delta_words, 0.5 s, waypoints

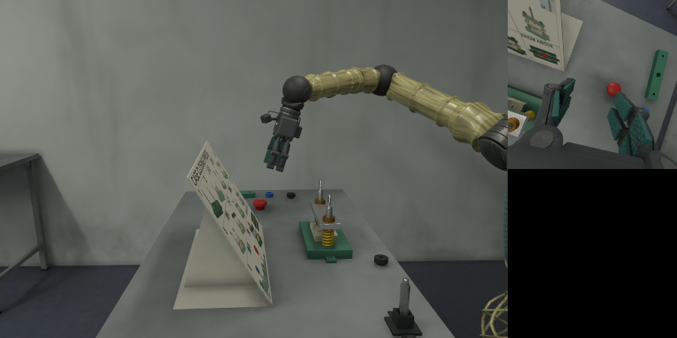R 58 263 1227, -31 95 -3, -8 0 100, 68. Camera 439, 0 22 97, 100 2 0

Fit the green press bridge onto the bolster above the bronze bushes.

R left 109 down 54 away 147 tipleft 1
